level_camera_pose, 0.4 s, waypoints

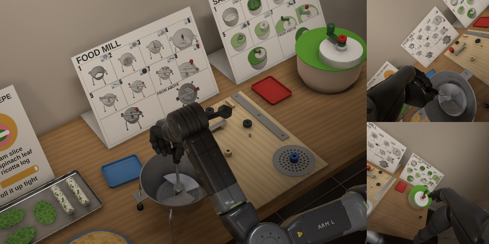R 458 907 1306, 0 100 0, -41 0 91, 96, tips 15 -12 123, 21 106 124, 4 106 125, -13 107 122, -28 104 102. L -85 1097 1027, -4 100 -1, 42 1 -91, 9, tips 16 -35 125, 21 -61 125, 3 -57 126, -13 -53 121, -28 -54 109. Base. Camera 1350, -4 70 72, 100 6 0
R615727577500600500459500591096t500500500i500500500m500500500r500500500l500500500 L479774507496600499542501409009t500500500i500500500m500500500r500500500l500500500 B500500500

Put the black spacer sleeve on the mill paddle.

R615727576 L479776507493600499542502409000t500491497i500505498m501505498l500499500
